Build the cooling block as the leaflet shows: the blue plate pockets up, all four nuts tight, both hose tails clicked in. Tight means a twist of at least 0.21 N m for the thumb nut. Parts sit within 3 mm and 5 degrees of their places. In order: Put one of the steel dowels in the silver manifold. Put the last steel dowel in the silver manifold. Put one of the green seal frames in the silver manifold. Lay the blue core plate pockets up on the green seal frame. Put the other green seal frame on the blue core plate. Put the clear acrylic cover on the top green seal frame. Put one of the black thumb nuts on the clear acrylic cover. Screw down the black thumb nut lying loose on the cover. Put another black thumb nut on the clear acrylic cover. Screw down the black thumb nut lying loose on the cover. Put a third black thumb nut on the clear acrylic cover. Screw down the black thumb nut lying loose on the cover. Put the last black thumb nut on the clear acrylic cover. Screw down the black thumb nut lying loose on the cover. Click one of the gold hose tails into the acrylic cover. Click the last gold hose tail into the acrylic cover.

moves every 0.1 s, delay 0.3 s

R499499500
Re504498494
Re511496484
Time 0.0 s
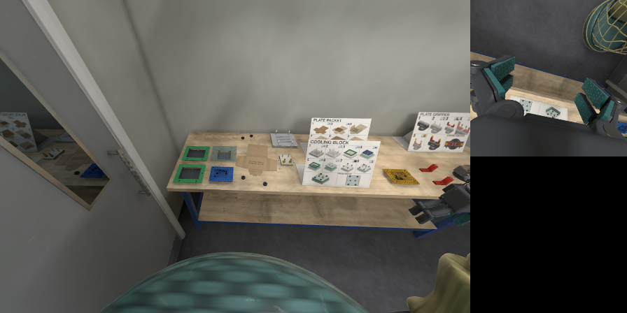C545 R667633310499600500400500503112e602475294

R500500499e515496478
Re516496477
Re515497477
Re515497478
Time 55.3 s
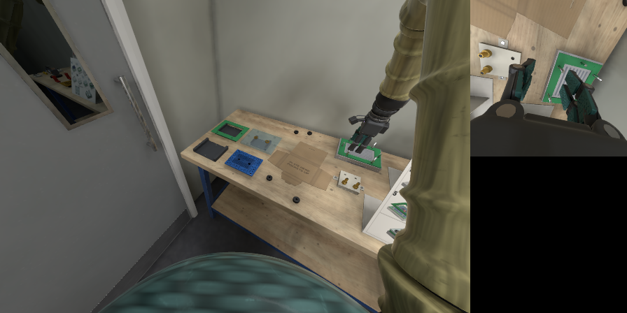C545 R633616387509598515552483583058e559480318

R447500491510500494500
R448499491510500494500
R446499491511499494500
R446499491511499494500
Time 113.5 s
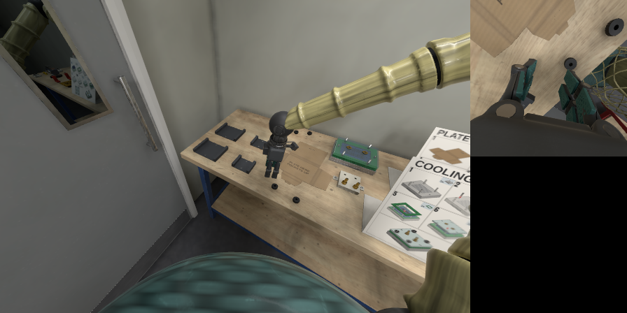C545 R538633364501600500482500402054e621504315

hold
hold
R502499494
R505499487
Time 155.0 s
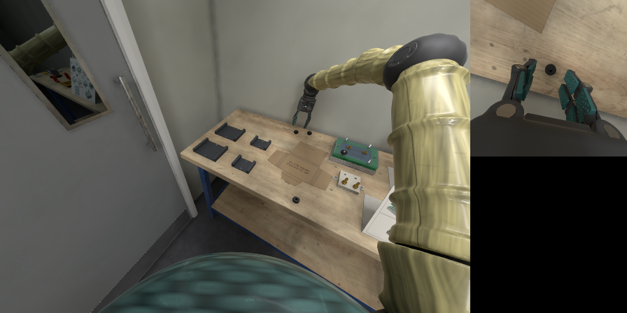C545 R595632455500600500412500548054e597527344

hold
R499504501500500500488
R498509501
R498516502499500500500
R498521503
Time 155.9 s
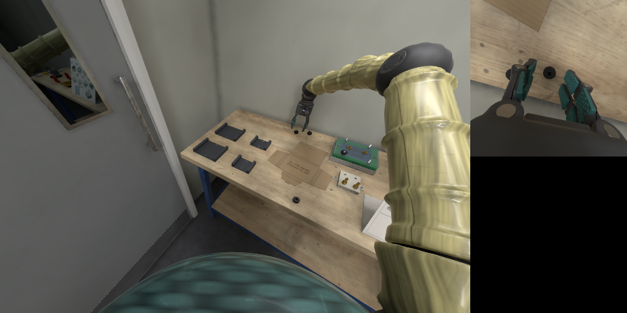C545 R595639456500600499412500548054e596531346

hold
hold
hold
hold
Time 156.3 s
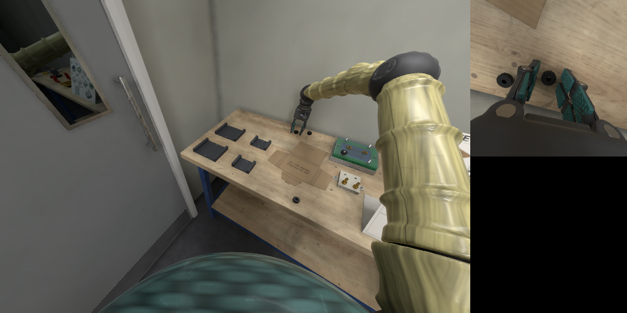C545 R595645456500600499412500548042e595535348

R500500499500500500460
R500500499500500500460
R500499500500500500462
hold
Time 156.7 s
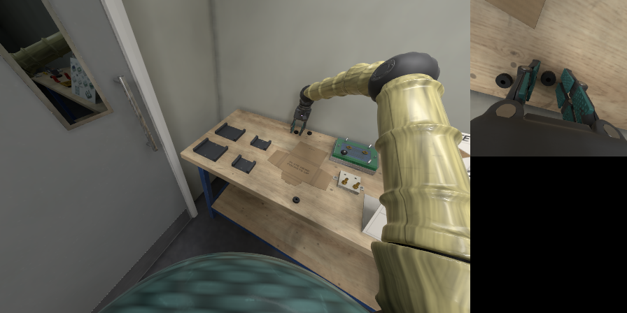C545 R595646456500600500412500548041e595535348

hold
hold
R499493499
R500485499
R501471498500499500500e505485492
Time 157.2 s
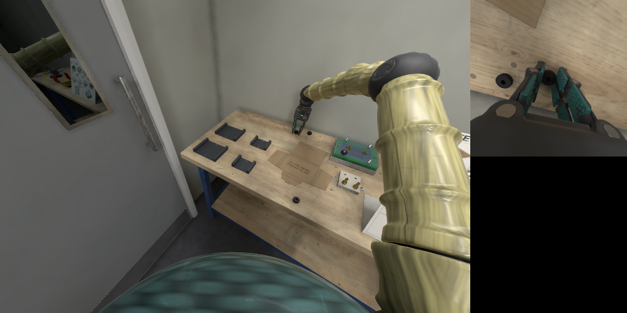C545 R595646456500600499412500548024e595535348

R505460496500496500500
R514455491500491500500
R525458484500485500500
R535469478500479500500
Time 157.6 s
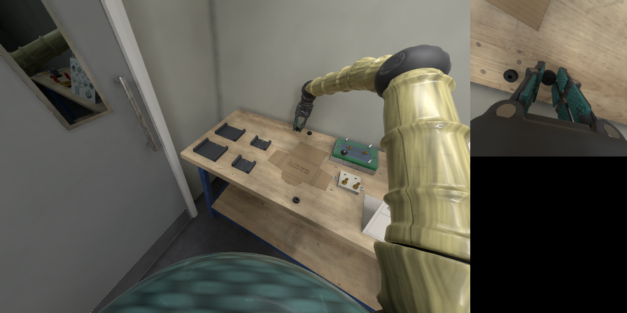C545 R595637456500600500411500547024e596532346

R543481474499475500500
R546492472499473500500e541494473
R546497472500471500500e543498472
R546499471500471499500e542501472
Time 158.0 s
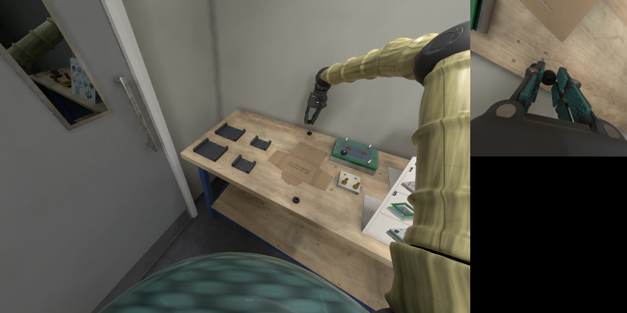C544 R607622449500600500403500523024e605521337

R546498472500472499500
R546499471499472500500
R546499471499472500500
R547499471500471499500
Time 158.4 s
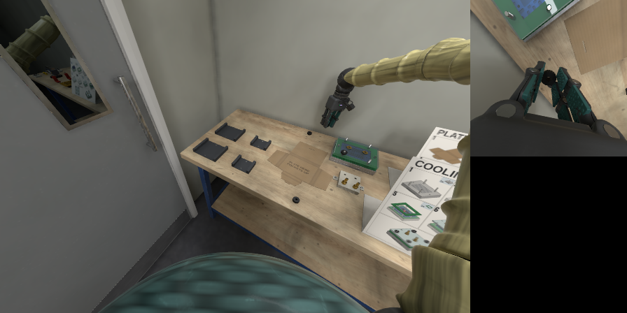C545 R627620436500600500402500480024e623519325

R545498472500471499500
R545498471500471500500e533511469
R545498472500472500500e532513469
R544499472499473499500e528513471
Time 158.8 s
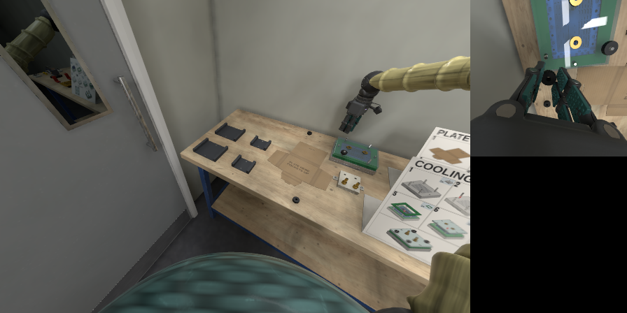C545 R648620424500600500419500441024e639521312

R540500475499475499500
R530505481500481500500
R519510488500488500500
R508511494500494499500
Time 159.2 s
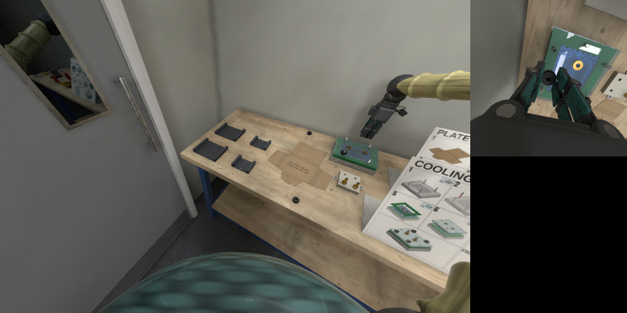C545 R667620412500600500450500413024e652526299

R501509498
R499505500
hold
R499499500
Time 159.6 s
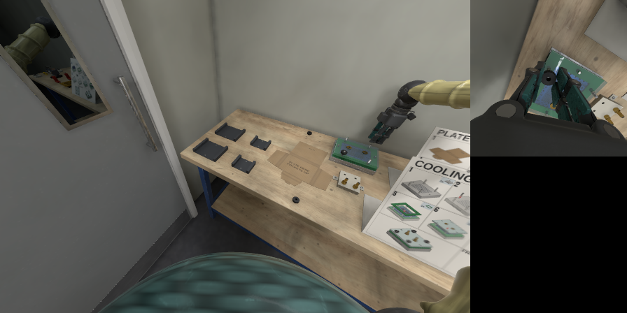C545 R675624408500600500465500406024e657530293

hold
hold
hold
hold
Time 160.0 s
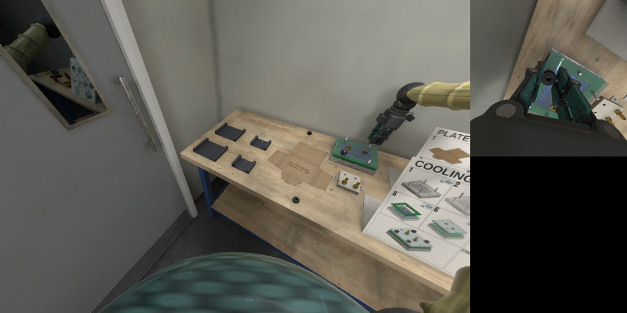C545 R675625408500600500465500406024e658530294

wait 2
R499500499
R498502499
R498503499
R498504499
R499504499
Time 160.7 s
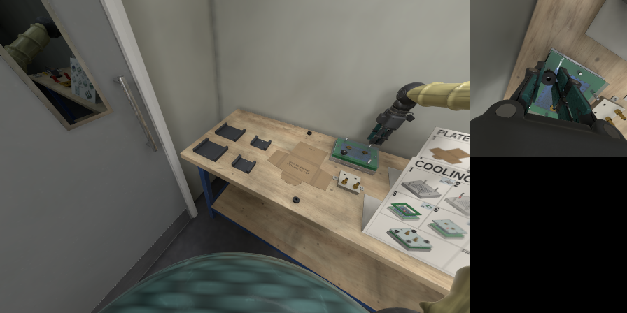C545 R675625408500600500465500406024e658530294

R499504500
R499505500
R499507500
R499510500
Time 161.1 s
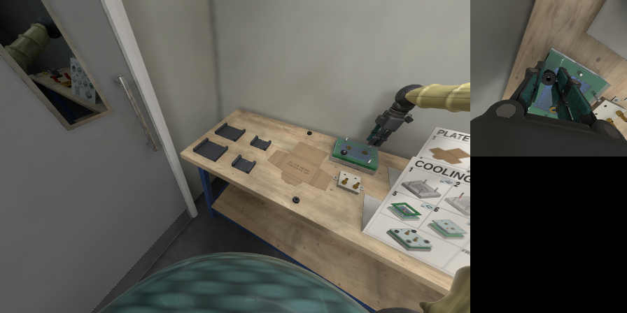C544 R675627407500600500465500406024e658531294

R500500500
R500500500
hold
hold
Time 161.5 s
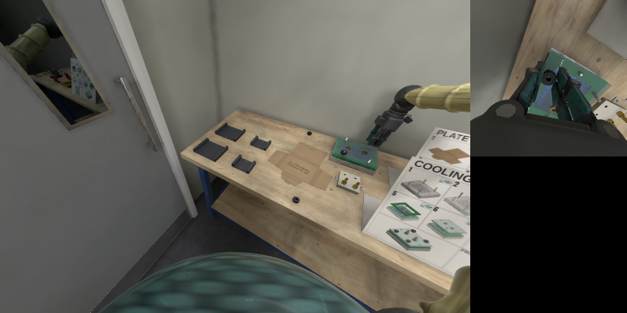C544 R675627408501600501465501406024e658531295

hold
hold
hold
R499497499
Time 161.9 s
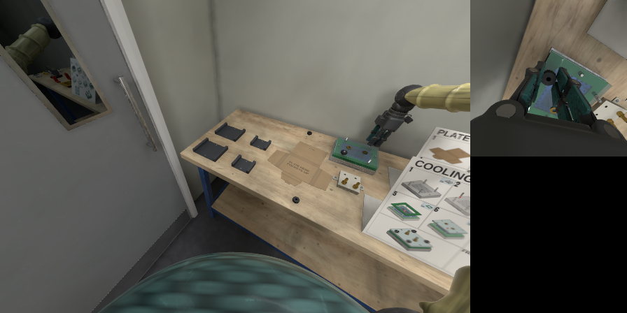C545 R674628407500600500465500406024e658531294

R499497499499500500500
R499500499
R499503500
R500505500
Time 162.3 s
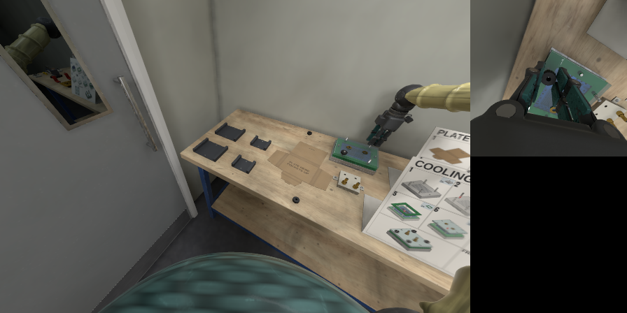C545 R674627407500600500465500406024e658531294

R500507500
R500509500
R500500501
R500500500
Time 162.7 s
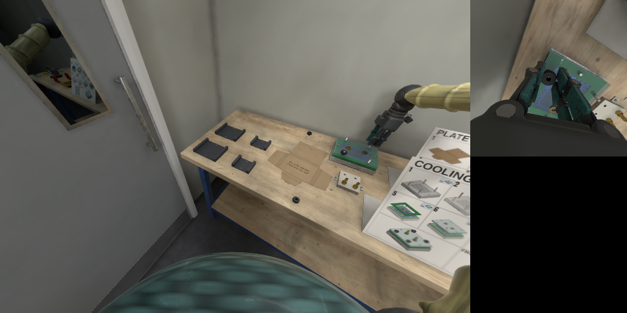C544 R675627408500600500465500406024e658531295

hold
R499499499
hold
hold
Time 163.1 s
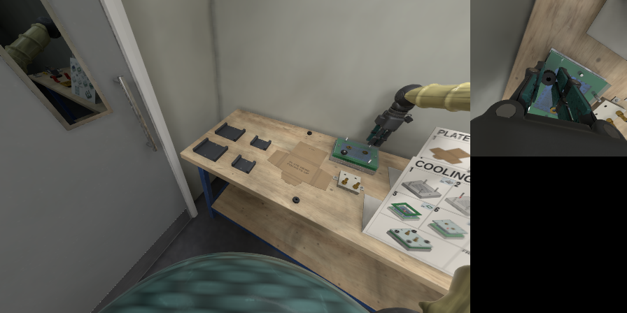C545 R674628407500600499465499406024e657530295

R500499500
R500500501
hold
R498500500
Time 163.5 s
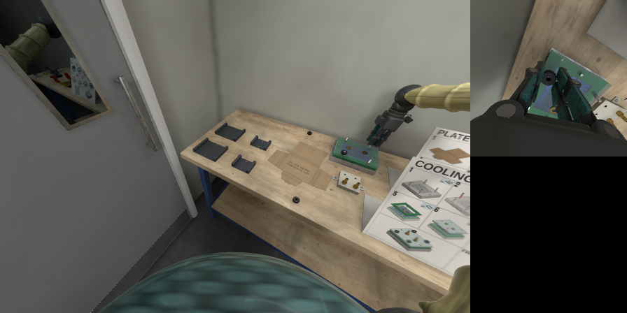C545 R675628407500600500465500406024e657531295

hold
R497499499
R498499498
R498499497
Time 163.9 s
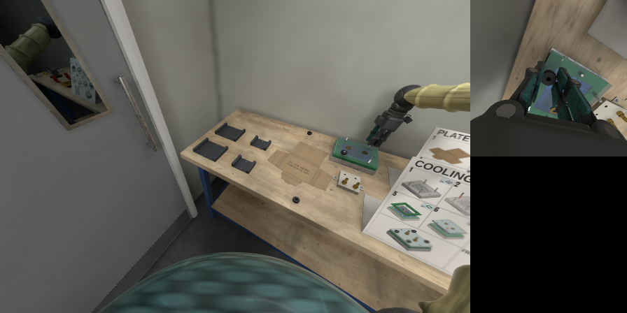C545 R674628408500600499465499406024e657531295

R499499497
R500499497
R501499497
R501499498
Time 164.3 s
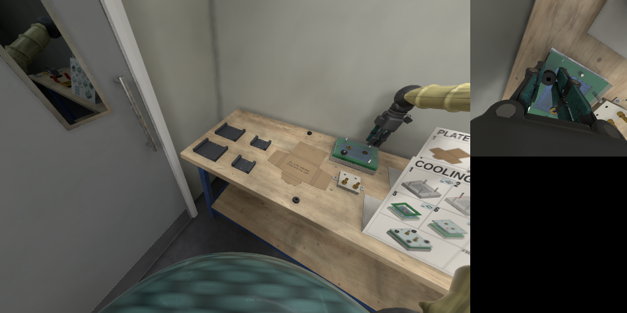C545 R674628407501600500465500406024e657530295

R501499499
R501499500
hold
R500500500
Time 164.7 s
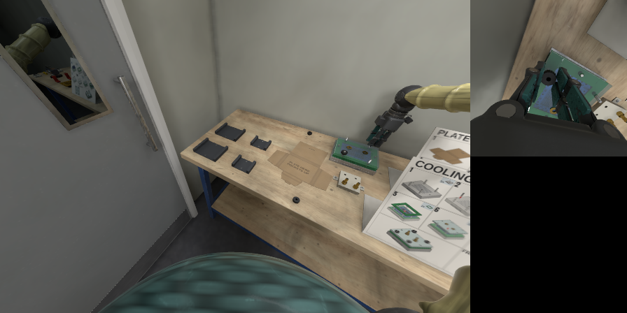C545 R675628407500600500465500406024e658531294

R499500500
R499500499
hold
hold
R499500499
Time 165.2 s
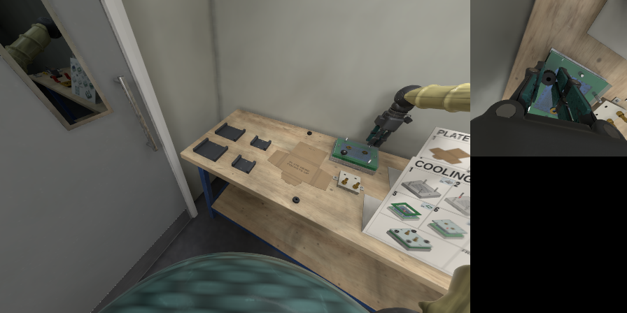C545 R675628408500600500465500406024e657531295

R499501499
R499502499
R500504499
R500505499
R499505500500500500500
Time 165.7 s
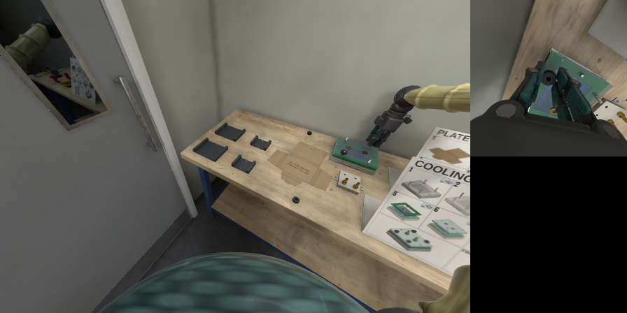C545 R675629408500600500465500406024e657531295

R499504500
R500503499
R500504499
hold
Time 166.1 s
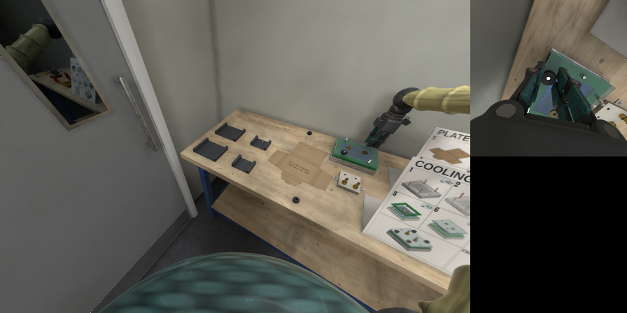C545 R675631408500600500465500406024e657532296

hold
R500501500500515500504
R499499500500531500500e496494502
R499499500500543500500
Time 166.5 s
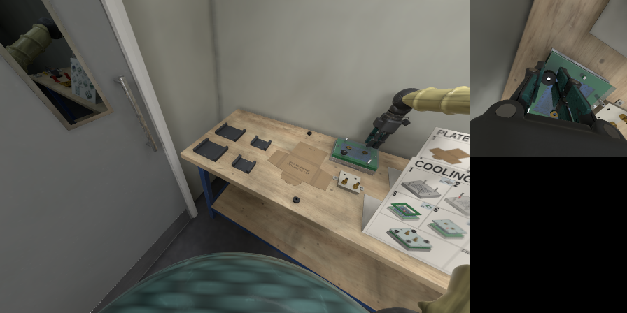C544 R675631408500600500465500406024e657532296

R499499500500550500500
R499499500500553500500
R499499500500553500500e487486508
R499499500499555500500
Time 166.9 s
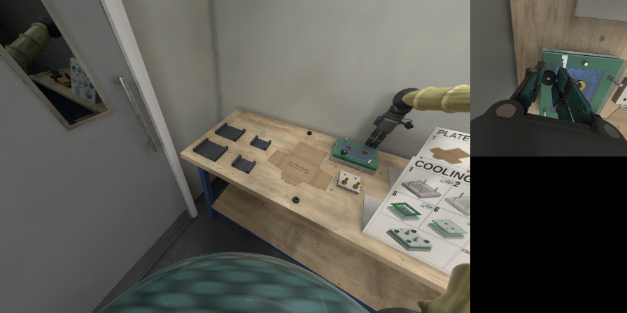C544 R675631408500600500424500435024e655529297

R499498500499556500500e485487511
R499498500500556500500
R499498500500557500500
R499498500500558500500
